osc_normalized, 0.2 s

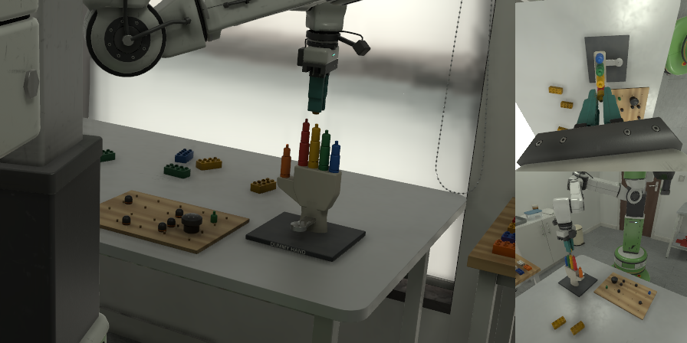R 831 -260 285, 0 1 -100, -98 21 0, 14. Base. Camera -857 -365 651, 95 12 -29, 15 -99 6

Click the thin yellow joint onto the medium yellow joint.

[0.004, -0.010, -0.008, 0.000, 0.000, 0.000, 1.00, 0.000, 0.000, 0.000]
